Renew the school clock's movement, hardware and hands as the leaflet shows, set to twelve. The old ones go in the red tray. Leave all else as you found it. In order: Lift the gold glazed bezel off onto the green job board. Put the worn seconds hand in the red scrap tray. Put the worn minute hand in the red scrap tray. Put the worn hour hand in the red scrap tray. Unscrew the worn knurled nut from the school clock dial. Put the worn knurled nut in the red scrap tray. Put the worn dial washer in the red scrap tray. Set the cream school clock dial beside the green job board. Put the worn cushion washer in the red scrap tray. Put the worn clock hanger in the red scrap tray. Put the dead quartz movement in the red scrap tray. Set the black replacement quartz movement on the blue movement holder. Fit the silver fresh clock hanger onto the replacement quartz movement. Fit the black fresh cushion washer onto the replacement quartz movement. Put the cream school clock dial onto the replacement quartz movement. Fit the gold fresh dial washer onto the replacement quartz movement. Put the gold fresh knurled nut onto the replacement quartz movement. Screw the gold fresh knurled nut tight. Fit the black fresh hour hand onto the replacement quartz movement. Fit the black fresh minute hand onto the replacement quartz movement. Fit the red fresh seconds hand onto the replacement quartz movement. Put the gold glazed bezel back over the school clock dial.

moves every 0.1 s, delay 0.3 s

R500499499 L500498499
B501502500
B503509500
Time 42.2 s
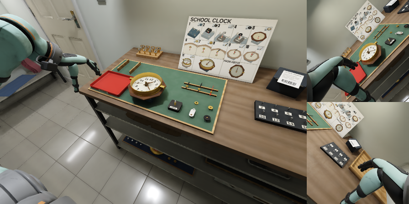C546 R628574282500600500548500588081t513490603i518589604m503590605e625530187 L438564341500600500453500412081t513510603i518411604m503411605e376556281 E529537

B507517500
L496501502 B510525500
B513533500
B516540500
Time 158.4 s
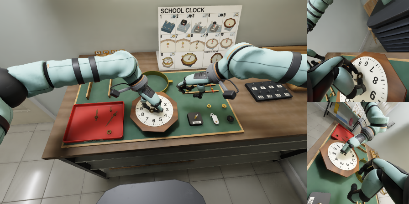C555 R534596327500600500409499541018t514519590i514561591m505536562e619543282 L500611319501600500409501541006t514473590i515445591m505463556e417555296 E495546

L463496486500488500500
L459496485500487500500
L458496485500487500500i500502499
L458499485499487500500t500498500m500500499e461490469
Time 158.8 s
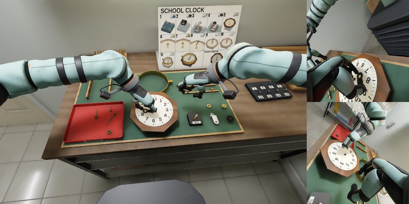C555 R534596327499600500409499541018t514519590i514561591m505536562e618543282 L492608316501600500405501533006t514473590i515445591m505463557e407552292 E495546

L459505486499487500500t501498499i501503499e466492468
L460510486499488500500m500500498
L462516487499490500500
L466522488500492500500t500497499
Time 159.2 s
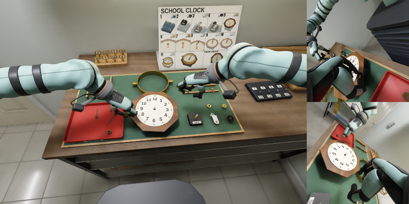C555 R534596327500600500409499541018t514519590i514561591m505536562e619543282 L476607311501600501401501515006t514473590i515445591m505463557e389548280 E495546

L472522489500493501500t500498499i500502499
L478519491499494501500t500499500i500501500m500500501
L486516494500496500500
L492514497m500500502
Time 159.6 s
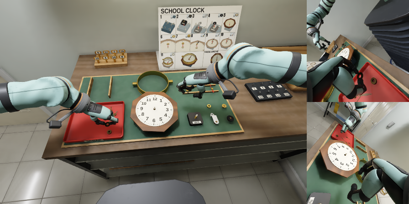C555 R534596327500600500409499541018t514519590i514561591m505536562e619543283 L458615305502600501400502497007t515473590i515445591m505463555e378549266 E495546

L497513498
L500511499
L500506499500499500500m500500499
L500501499500498500500t500501500i500499500
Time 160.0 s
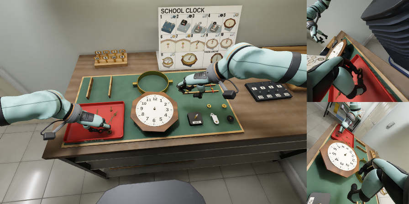C555 R534596327500600500409499541018t514519590i514561591m505536562e619543283 L450623302501600501400501490006t515473590i515445591m505463556e375551260 E495546

Li500498500
L500499499500501501500t500503500i500497500
Lt500503500i500497500
L501498500500499500500
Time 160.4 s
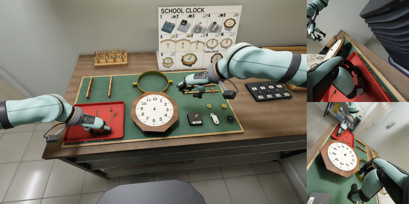C555 R534596327500600500409499541018t514519590i514561591m505536562e619543283 L450626302501600500401501489007t515473590i515445591m505463556e375553260 E495546

L501491500500498500500t499506501i499495501m500500502
L501483500500496500500t499506501m500501504
L505473502498487498500i499498500m500500505
L509465505496477497500t499502500m500500504
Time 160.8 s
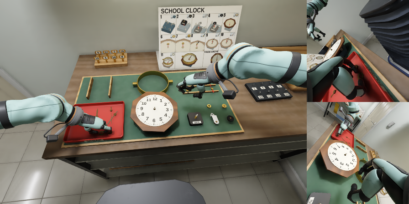C555 R534596327500600500409500541018t514519590i514561591m505536562e619543283 L450626302501600500401501489011t515476590i515443591m505463555e375553260 E495546

L514465509496471497500m500500503
L518469513495468496500
R500501499499505501500 L519477513495466495500
R499503498498510502500 L518487512495465496500m500500501
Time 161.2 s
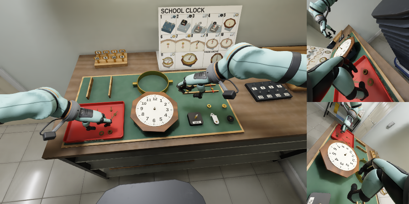C555 R534596327500600500409500541018t514519590i514561591m505536562e619543283 L452615304503600497405502469018t514481591i514439591m505463560e374546259 E495546

R498506497497517503500 L518493512495465496500
R498509497496524504500 L519495513495465495500e514512523
R497511496495528505500 L520496514496466495500
R497512496494530506500 L521498514496466496500
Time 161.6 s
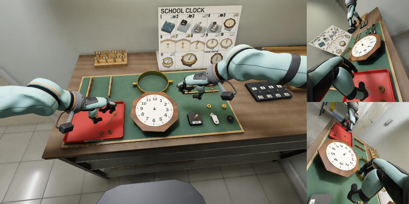C555 R534597327498600499412499548018t514519590i514561591m505536562e619543282 L460606310511599493432503427018t514482591i514439591m505464562e376543263 E495546

R497512496494531506500 L519500513496467496500
R497512495495531506500 L516503511496469496500
R497511495495530505500 L511510506497480498500
R497510495495528505500 L507515502
